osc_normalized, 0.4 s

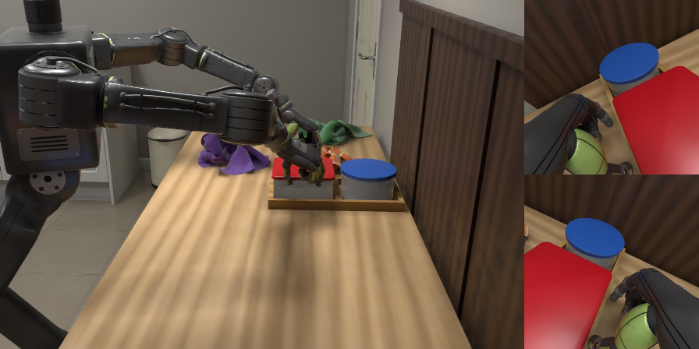R 572 34 81, 11 27 -96, 95 -31 2, 37, tips 21 11 124, 15 82 125, 6 43 74, -10 40 66, -21 39 59. L 630 208 83, -5 -25 -97, -95 30 -2, 37, tips 17 -11 124, 15 -82 125, 6 -43 75, -10 -40 66, -22 -39 59. Base. Camera 159 -1147 591, 23 90 -37, 97 -25 0

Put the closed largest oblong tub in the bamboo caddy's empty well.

[-0.004, -0.010, -0.001, 0.000, 0.000, 0.000, 0.25, -0.012, 0.001, 0.000, 0.000, 0.000, 0.000, 0.000, 0.000, 0.000, 0.000, 0.000, 0.000, 0.000, 0.000, 0.000, 0.005, -0.010, 0.001, 0.000, 0.000, 0.000, 0.25, 0.000, 0.000, 0.000, 0.000, 0.000, 0.000, 0.000, 0.000, 0.000, 0.000, 0.000, 0.000, 0.000, 0.000, 0.000, 0.000, 0.000, 0.000]
